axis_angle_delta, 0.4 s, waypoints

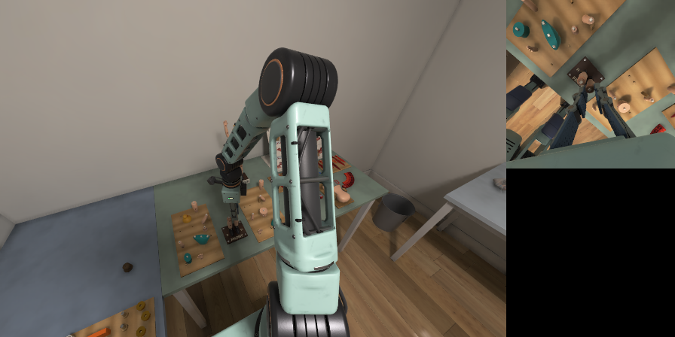R 458 -29 125, 0 0 -100, 89 -45 0, 19. Base. Camera -4 100 766, 70 -32 -64, -41 -91 0

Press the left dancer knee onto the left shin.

position: 0.0 0.2 -0.2; rotation: -0.09 -0.11 -0.99 2.0; gripper: 0.0
base: 0.0 0.0 0.0
